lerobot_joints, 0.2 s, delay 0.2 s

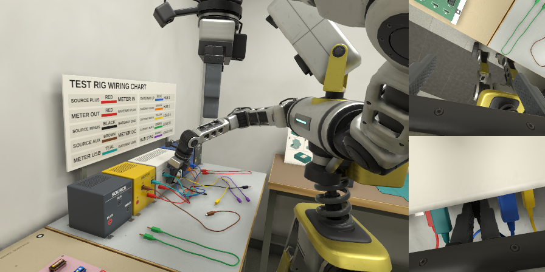R joints 71 57 -91 96 57 -64 64, 514 -314 54, 37 -10 -92, -27 -96 0, 11. L joints 139 54 -101 106 -54 110 -125, 341 242 424, 0 0 -100, 0 -100 0, 110. Torso joints 480. Base. Camera 329 635 453, 5 -98 -20, -100 -7 6
{"right_j1.pos": 71.5, "right_j2.pos": 56.9, "right_j3.pos": -91.3, "right_j4.pos": 96.4, "right_j5.pos": 57.0, "right_j6.pos": -63.6, "right_j7.pos": 64.5, "right_grip.pos": 10, "left_j1.pos": 138.6, "left_j2.pos": 54.3, "left_j3.pos": -100.7, "left_j4.pos": 106.0, "left_j5.pos": -54.2, "left_j6.pos": 109.6, "left_j7.pos": -124.6, "left_grip.pos": 100, "t1.pos": 480.1, "forward.pos": 0.0, "left.pos": 0.0, "turn_left.pos": 0.0}

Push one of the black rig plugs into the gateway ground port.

{"right_j1.pos": 70.8, "right_j2.pos": 58.2, "right_j3.pos": -91.0, "right_j4.pos": 98.9, "right_j5.pos": 54.2, "right_j6.pos": -63.1, "right_j7.pos": 66.8, "right_grip.pos": 0, "left_j1.pos": 138.6, "left_j2.pos": 54.3, "left_j3.pos": -100.7, "left_j4.pos": 106.0, "left_j5.pos": -54.1, "left_j6.pos": 109.6, "left_j7.pos": -124.6, "left_grip.pos": 100, "t1.pos": 480.0, "forward.pos": 0.5, "left.pos": -0.1, "turn_left.pos": 0.0}
